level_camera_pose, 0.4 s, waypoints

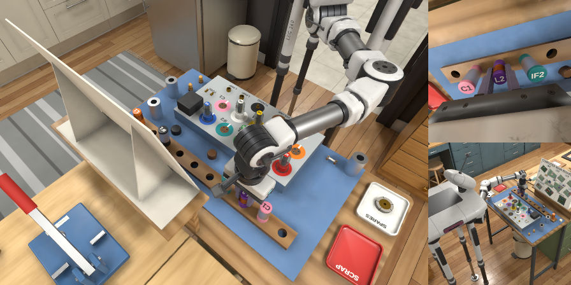R 76 648 307, 0 100 0, -75 0 66, 25. Base. Camera 1572, 0 80 59, 100 0 0
R519662327500600500425500566025 B500500500

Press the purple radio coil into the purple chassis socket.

R522650332500600500425500566001
